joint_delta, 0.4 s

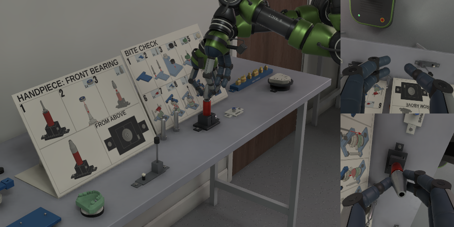R joints -47 15 73 -19 -57 -147, 456 149 120, -6 -2 -100, -94 -34 7, 16, tips 0 -16 143, 12 18 145, -12 16 145. L joints 13 -25 136 -40 -101 -109, 278 337 251, 0 0 -100, -8 100 0, 24, tips 0 21 145, 12 -20 146, -12 -20 146. Torso joints 826. Base. Camera -582 1528 817, 60 -69 -41, -76 -65 -1

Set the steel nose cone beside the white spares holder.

R501492557510454481485t500527486i500477490m500479491 L481503497500497503501t500501500i500500500m500500500 B500500500
